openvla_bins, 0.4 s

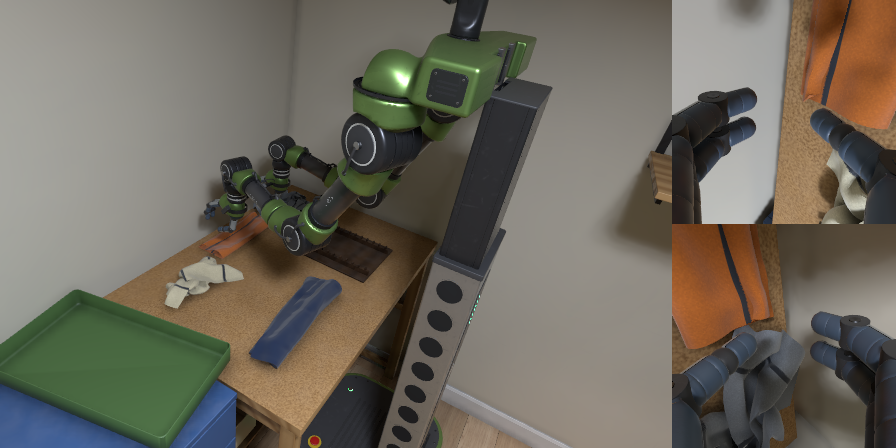R -279 -103 1672, -62 44 65, -60 -80 -3, 38, tips 0 -28 146, 12 27 147, -12 26 147. L -397 -7 1487, -63 44 64, 59 81 4, 38, tips 0 28 146, 12 -27 147, -12 -28 147. Base. Camera 939, 13 -84 -52

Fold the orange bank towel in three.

118 147 145 109 142 101 51 128 129 128 128 126 128 128 128 128 117 147 144 110 143 99 48 128 125 127 128 130 127 128 130 127 128 128 128
